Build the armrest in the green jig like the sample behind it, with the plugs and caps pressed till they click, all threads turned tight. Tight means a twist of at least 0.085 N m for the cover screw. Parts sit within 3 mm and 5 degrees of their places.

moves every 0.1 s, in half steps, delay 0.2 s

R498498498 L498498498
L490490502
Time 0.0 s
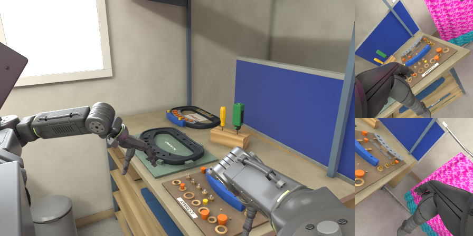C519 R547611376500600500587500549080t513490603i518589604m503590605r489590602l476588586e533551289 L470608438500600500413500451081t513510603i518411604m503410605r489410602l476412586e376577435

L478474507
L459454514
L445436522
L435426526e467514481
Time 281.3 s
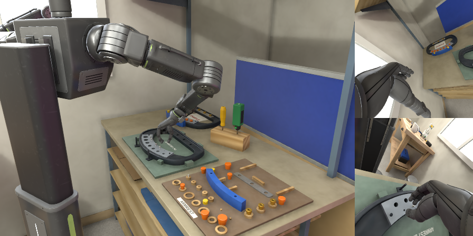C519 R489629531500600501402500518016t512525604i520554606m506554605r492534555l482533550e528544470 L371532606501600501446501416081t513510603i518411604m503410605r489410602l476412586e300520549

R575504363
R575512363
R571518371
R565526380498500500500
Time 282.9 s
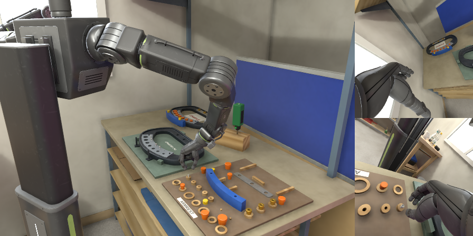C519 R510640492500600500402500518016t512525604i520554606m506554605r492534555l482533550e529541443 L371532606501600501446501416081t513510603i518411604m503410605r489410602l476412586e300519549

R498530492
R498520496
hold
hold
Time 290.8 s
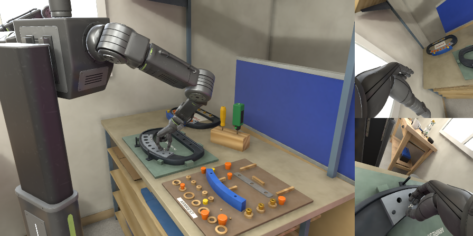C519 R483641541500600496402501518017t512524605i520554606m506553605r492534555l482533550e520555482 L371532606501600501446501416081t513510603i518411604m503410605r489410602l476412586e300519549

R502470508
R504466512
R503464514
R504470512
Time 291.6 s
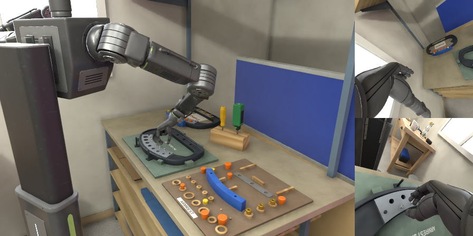C519 R484634544500600496402501518017t512524605i520554606m506553605r492534555l482533550e522550483 L371532606501600501446501416081t513510603i518411604m503410605r489410602l476412586e300519549

hold
R500486498
R500476498
R500476498
hold
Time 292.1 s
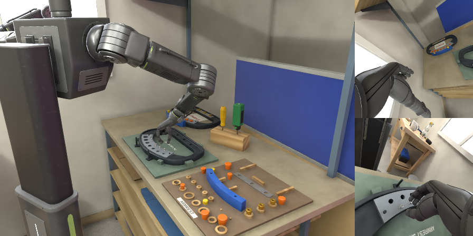C519 R484633544500600496402501518017t512524605i520554606m506553605r492534555l482533550e522550483 L371532606501600501446501416081t513510603i518411604m503410605r489410602l476412586e300519549

hold
R500496498
hold
hold
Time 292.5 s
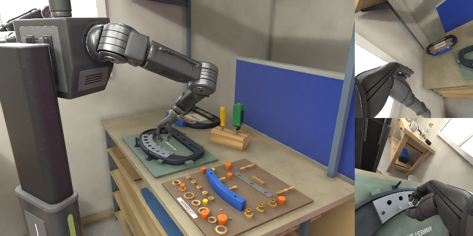C519 R484630544500600496402501518017t512524605i520554606m506553605r492534555l482533550e523549483 L371532606501600501446501416081t513510603i518411604m503410605r489410602l476412586e300519549

hold
Rt500497501i500505501m500503501r500499501
Rt500486501i500516502m499512502r500498511l501499504
Rt500474500i499526500m499522502r498509534l501501522
Rt501470498i498527498m498526501r497537546l497520539
Rt501476497i498521496m498526498r497552537l493549534
Rr499545516l492551517
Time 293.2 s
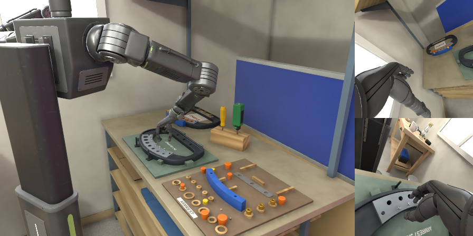C519 R484630544500600496402501518050t512508606i520573607m505568607r491534577l484531562e523549483 L371532606501600501446501416081t513510603i518411604m503410605r489410602l476412586e300519549

Ri499505499r501525501l497536500
Rr500512498l500516494
R502496498t500502501i500493502m500497500r500502498l501499501
R512476500500508500500t500508501i500491501m500491500r500497499
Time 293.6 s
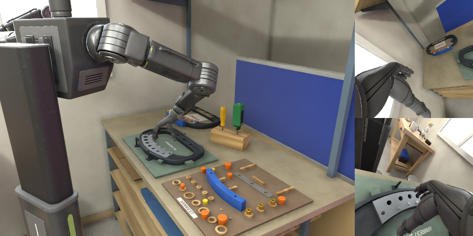C519 R484630544500600496402501518080t513490603i518590604m503589605r490585604l476583588e523549483 L371532606501600501446501416081t513510603i518411604m503410605r489410602l476412586e300519549

R524448503502516500500t500510501m500490500r500491499
R542416508502528498500t500505501i500496500m500495500r500495500e533446467
R554390512504536498500i500498500m500497500r500496500e540432457
R562374514504542500500e540422449
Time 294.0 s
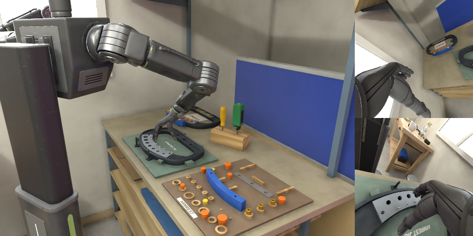C519 R487625545500600497403501524070t513497605i518580605m503580605r490580602l477580590e525545480 L371532606501600500446501416081t513510603i518411604m503410605r489410602l476412586e300519549

R566364514504546500500t499500499
R567360517502546500500t499502499m500499500
R569364517502546500500t500499500i500499500
R569380517502544500500t500501500m500499500
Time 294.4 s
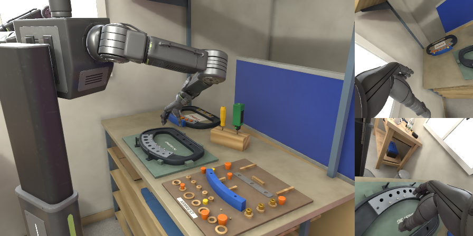C519 R495607547500600499410501543069t513497605i518579605m503579605r490579602l477580590e531533472 L371532606501600501446501416081t513510603i518411604m503410605r489410602l476412586e300520549

R569402517502542500500t500502500
R567430517502544500500t500503500
R567452517502548500500t500501500
R569470517502552500500e505474482
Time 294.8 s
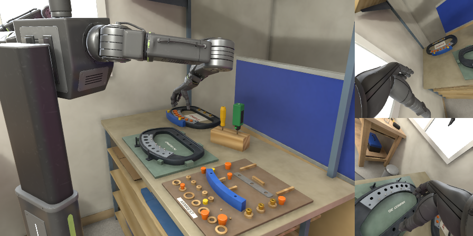C519 R506589550500600500422500563066t513499605i518578605m503578605r490579602l477580590e534526466 L371532606501600501446501416081t513510603i518411604m503410605r489410602l476412586e300520549

R573480517500554500500e503482486
R575488519500554500500e502484494
R577492519500554500500t500501500
R577496521502554500500
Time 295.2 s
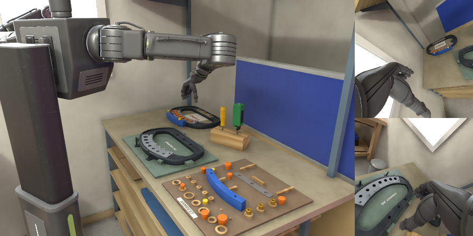C519 R517585553500600500442500582066t512499605i518578605m503578605r490579602l477580590e534523463 L371532606501600501446501416081t513510603i518411604m503410605r489410602l476412586e300519549

R579498519502554498500
R579500519502554498500
R579498519500556498500
R579500521500556500500
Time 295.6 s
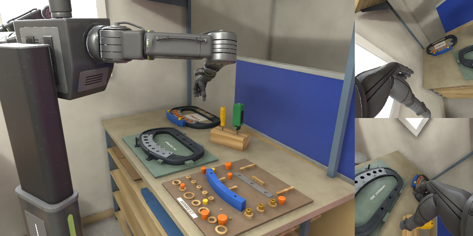C519 R530584557500600500472500596065t513500605i518578605m503578605r490579602l477580590e534522463 L371532606501600501446501416081t513510603i518411604m503410605r489410602l476412586e300520549

R577500521500554500500
R577502521500554500500e497488528
R577504519502554498500
R581504521502554498500
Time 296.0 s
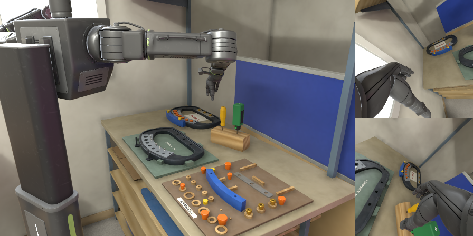C519 R541584560499600500497500600065t513500605i518578605m503578605r490579602l477580590e534521466 L371532606501600501446501416081t513510603i518411604m503410605r489410602l476412586e300520549

R583506521500554498500
R587508523500554498500
R587508523500556498500
R587510523500556498500
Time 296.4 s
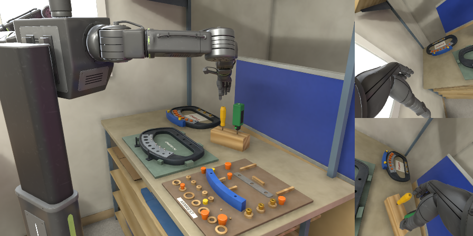C519 R555585564500600500529500596065t513500605i518578605m503578605r490579602l477580590e533520472 L371532606501600501446501416081t513510603i518411604m503410605r489410602l476412586e300519549

R585510523500554498500
R571520519500552498500
R554526514500546498500
R532524507500532498500
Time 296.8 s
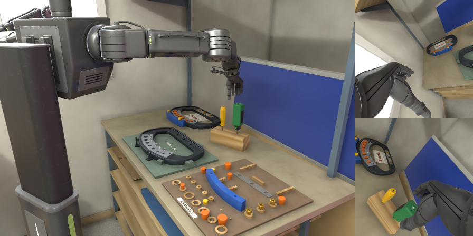C519 R567587568500600500552500585065t513500605i518578605m503578605r490579602l477580590e531522481 L371532606500600501446501416081t513510603i518411604m503410605r489410602l476412586e300519549

hold
R506506498500508498500
hold
hold
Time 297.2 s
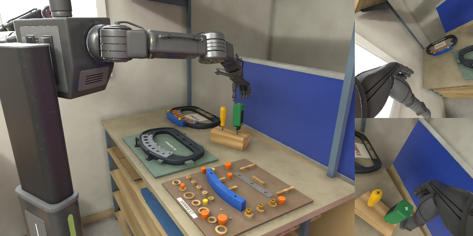C519 R573590569500600500566500575065t513500605i518578605m503578605r490579602l477580590e529524485 L371532606501600501446501416081t513510603i518411604m503410605r489410602l476412586e300519549

hold
R498516500
R496532502
R496552502
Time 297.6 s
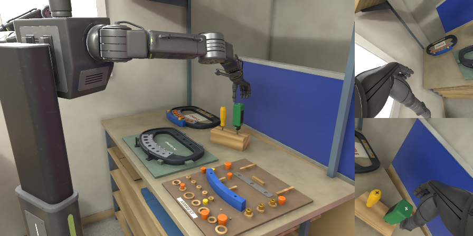C519 R573591569501600500567500574065t513500605i518578605m503578605r490579602l477580590e529524485 L371532606501600501446501416081t513510603i518411604m503410605r489410602l476412586e300519549

R496562500
R498570498e481538527
R498572498
R498566498
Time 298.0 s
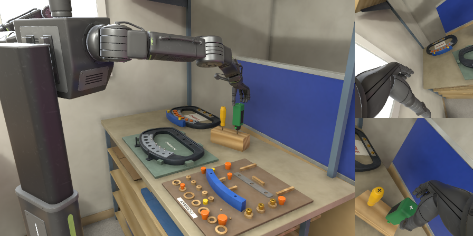C519 R572598570500600500567500574065t513500605i518578605m503578605r490579602l477580590e527529488 L371532606501600501446501416081t513510603i518411604m503410605r489410602l476412586e300519549

R498556498
R500534498502502500500
R500518496
hold
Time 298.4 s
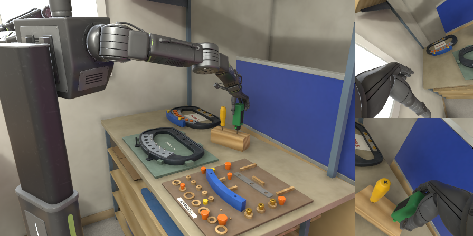C519 R572609570500600500567500574065t513500605i518578605m503578605r490579602l477580590e524535492 L371532606501600501446501416081t513510603i518411604m503410605r489410602l476412586e300519549

R498502496500500500500
hold
hold
hold
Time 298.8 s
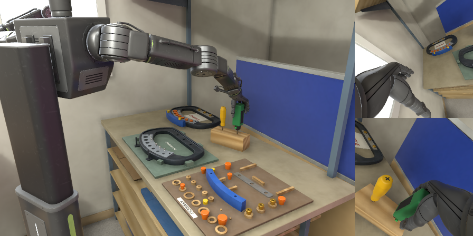C519 R573610570500600500567500574065t513500605i518578605m503578605r490579602l477580590e523536492 L371532606501600501446501416081t513510603i518411604m503410605r489410602l476412586e300519549

Rt500501500i500497500m500497500r500497500l500499500
Rt500503500i500495500m500495500r500495500l500497501
Ri500495500m500495500r500495500l500497501
Rt500503500i500495500m500495500r500495500l500492502
Rt500503500i500495500m500495500r500495500l500492501
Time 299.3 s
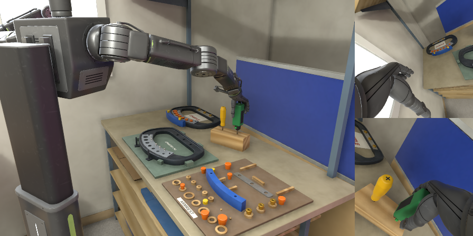C519 R572610570500600500567500574060t513502605i518575605m503575605r490576602l477578590e523536492 L371532606501600501446501416081t513510603i518411604m503410605r489410602l476412586e300519549

Rt500503500i500495500m500495500r500495500
Rt500503500i500495500m500495500r500495500l500496500
Rt500503500i500495500m500495500r500495500l500495500
Rt500503500i500495500m500495500r500495500l500495500
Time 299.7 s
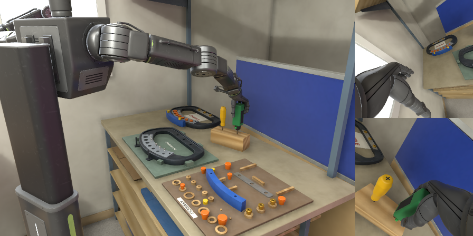C519 R573610570500600500567500574051t513505605i518569605m503569605r490570602l477569592e523536492 L371532606501600501446501416081t513510603i518411604m503410605r489410602l476412586e300519549

Rt500503500i500495500m500495500r500495500l500495500
Rt500504500i500495500m500495500r500495500l500495500
Rt500504500i500495500m500495500r500495500l500495500
Rt500504500i500500499m500499500r500495500l500495500
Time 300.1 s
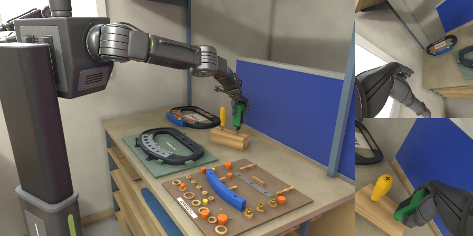C519 R573610570500600500567500574042t513509605i518563605m503564605r490564602l476564592e523536492 L371532606501600501446501416081t513510603i518411604m503410605r489410602l476412586e300519549

Rt501513499i500493499m500497499r500498500
Rt502528494i500486497m500493498r500496499
Rt503538487i499480494m500489496r500494499
Ri499480494r500494498
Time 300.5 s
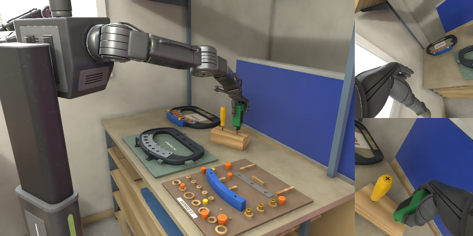C519 R573610570500600500567500574037t513512605i518561605m503562605r489562602l476558592e523536492 L371532606501600501446501416081t513510603i518411604m503410605r489410602l476412586e300519549

Rt503538486i499476493m501486496l501497500
Rm501486496r501494498
Rt502538486r501495499
Rt501538486l500499500
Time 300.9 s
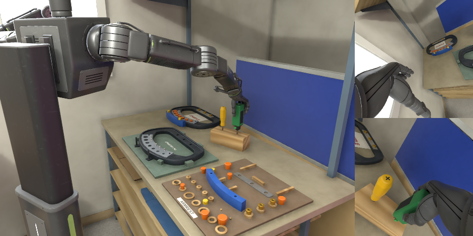C519 R573610570500600500567500574035t514513605i517561605m503561605r489561602l477556592e523536492 L371532606501600501446501416081t513510603i518411604m503410605r489410602l476412586e300519549

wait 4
R496496498
hold
Rt500538486
hold
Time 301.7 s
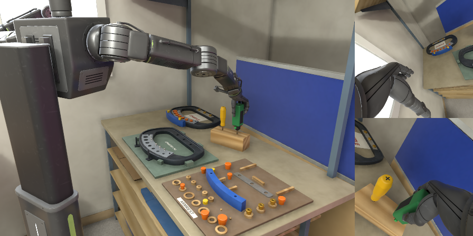C519 R572610570500600500567500574035t514513605i517561606m503561605r490561602l477555592e523536492 L371532606501600501446501416081t513510603i518411604m503410605r489410602l476412586e300519549

hold
R498480496
R498460496
R498436496
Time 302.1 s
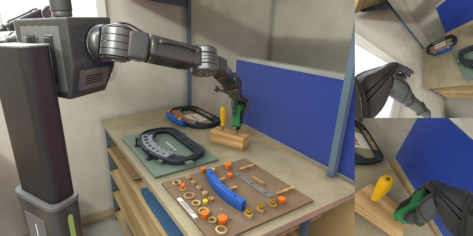C519 R572610570500600500567500574036t513513605i517561606m503561605r490561602l477555592e524535492 L371532606500600501446501416081t513510603i518411604m503410605r489410602l476412586e300519549

R498418496
R498406496
R494402496e521444481
R480416493500498500500
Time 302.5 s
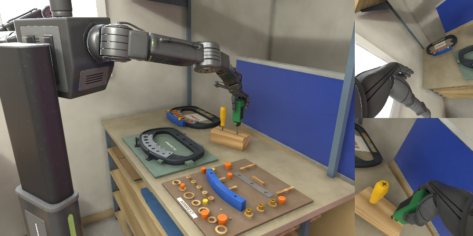C519 R572599570500600500567500574036t513513605i517561606m503561606r490561602l477555592e527529488 L371532606500600501446501416081t513510603i518411604m503410605r489410602l476412586e300519548

R462434487t500538486
R431454475500496500500
R401470466500494502500
R377480459500494502500
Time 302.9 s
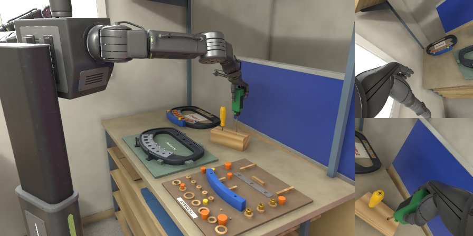C519 R568588569501600500567500575036t512512605i517560606m503561606r490561602l477555592e530521482 L371532606500600500446501416081t513510603i518411604m503410605r489410602l476412586e300520549

R364486455500492502500
R358490453e512484450
R356492455500492502500e507488460
R356494455500492502500e505492470
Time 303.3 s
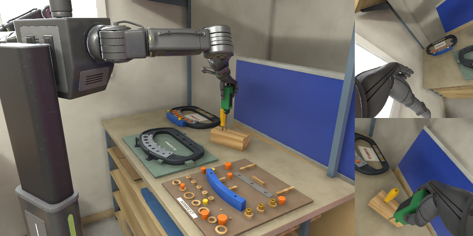C519 R552586563500600500564500577036t511512604i517560606m503561606r490561602l477555592e533518472 L371532606500600501446501416081t513510603i518411604m503410605r489410602l476412586e300520549

R356498455500492502500e503498480
R356500453500492500500e500502492
R356502453500492500500
R356504453500492502500t503539486i500478492
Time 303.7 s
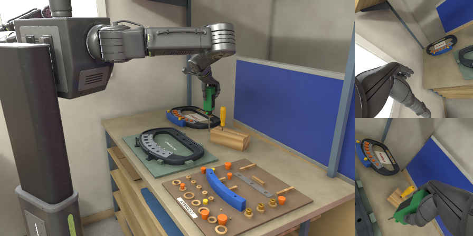C519 R530586557500600501561499579036t511512604i517560606m503561606r490561602l477555592e534517468 L371532606500600500446501416081t513510603i518411604m503410605r489410602l476412586e300519549

R356506453500492502500
R356512453500492502500
R358518455500492500500e488524554
R364522457e483518569
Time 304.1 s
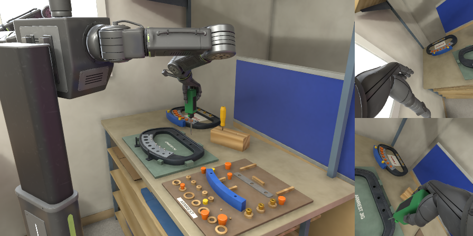C519 R508587550500600501558499581036t511512604i518560605m504561606r490561602l477555592e533519470 L371532606500600501446501416081t513510603i518411604m503410605r489410602l476412586e300519549

R375524459500494500500e479498583
R405530468t504539486i499479493e477492579
R437536478500496500500e480500561
R466528487e489502536
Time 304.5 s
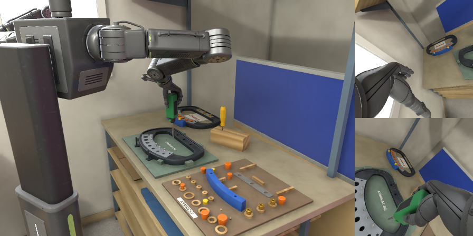C519 R488590544501600501556499583036t511512604i518560605m504561606r490561602l477555592e531521481 L371532606500600501446501416081t513510603i518411604m503410605r489410602l476412586e300520549

R486516491e493502518
hold
hold
Rt505539486
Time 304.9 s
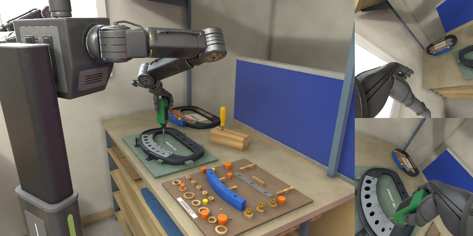C519 R482595542501600501555498584036t511512605i518560605m504561606r490561602l477555592e529521486 L371532606501600501446501416081t513510603i518411604m503410605r489410602l476412586e300519549

hold
hold
hold
R502498498
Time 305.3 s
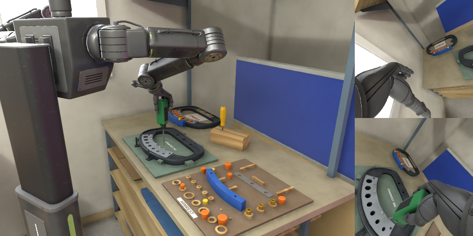C519 R482595542501600501555499584036t513512605i518560605m504560605r490561602l477555592e529521486 L371532606501600501446501416081t513510603i518411604m503410605r489410602l476412586e300519549

hold
hold
hold
R502506496
R504512496
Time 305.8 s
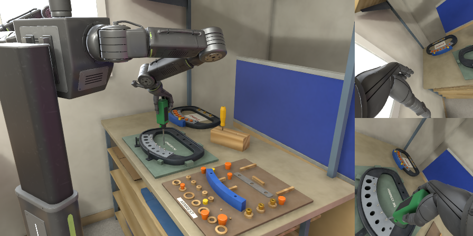C519 R482595542501600501555499584036t513512605i518560605m504560605r490561602l477555592e529521486 L371532606501600501446501416081t513510603i518411604m503410605r489410602l476412586e300519549

R504516496
R502516496
R502514498
R500512498
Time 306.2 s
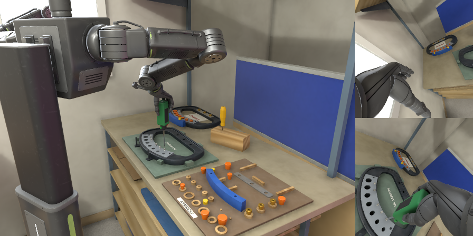C519 R483598542501600501555499584036t513512605i518560605m504560605r490561602l477555592e529523485 L371532606501600501446501416081t513510603i518411604m503410605r489410602l476412586e300519549

hold
hold
hold
hold
